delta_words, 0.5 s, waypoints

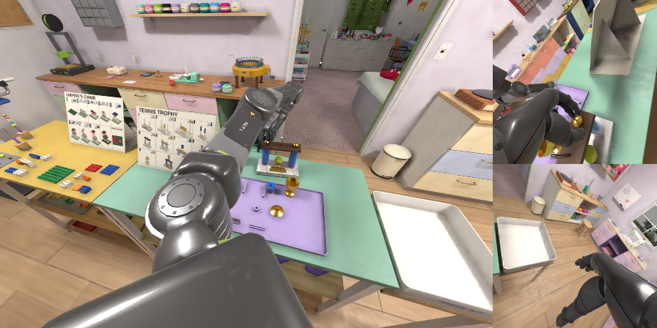R 505 236 -87, 0 100 0, 91 0 41, 96, tips 15 -12 123, 21 106 124, 4 106 125, -13 107 122, -28 104 102. L 88 449 643, 0 100 0, 80 0 60, 28, tips 15 -25 125, 23 -68 126, 6 -68 126, -10 -40 66, -21 -39 59. Base. Head 66 42. Camera 617, -1 68 73, 100 1 0

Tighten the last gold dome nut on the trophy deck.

R right 0 tipaway 0t500500500 L left 1 down 1 cw 4 close 23t500493500i500506500m500506500r500500500l500499499 B500500500
